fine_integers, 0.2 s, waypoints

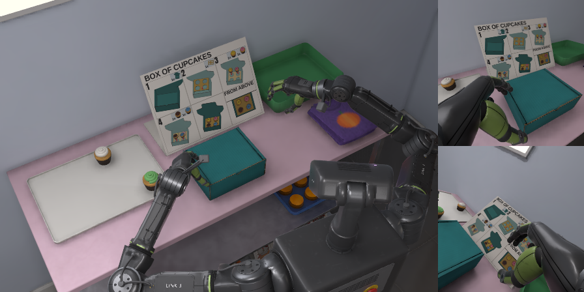R 596 -157 234, 33 37 -87, 71 51 49, 56, tips 15 12 124, 23 82 125, 6 83 125, -10 40 66, -22 39 60. L 504 165 151, 8 -56 -82, -100 0 -10, 85, tips 15 3 124, 24 -96 125, 6 -98 125, -10 -41 66, -21 -39 59. Base. Camera -489 535 1422, 62 -27 -74, -41 -91 -1
59636,-15653,23442,12973,26046,7448,5550,1516,1168,12397,2329,8159,12537,608,8277,12517,-1010,4029,6622,-2171,3867,5971,50449,16537,15131,18803,-19456,6816,8502,1467,291,12439,2393,-9631,12528,606,-9792,12541,-955,-4053,6639,-2146,-3938,5917,0,0,0

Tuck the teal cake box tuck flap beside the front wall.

59625,-15636,23432,12980,26047,7443,5552,1503,1161,12395,2330,8108,12539,606,8265,12514,-1017,4030,6532,-2146,3863,5978,49910,20324,17156,20165,-20756,6522,8512,1473,285,12442,2390,-9653,12525,637,-9717,12563,-955,-4055,6653,-2130,-3938,5921,-8,-10,-2
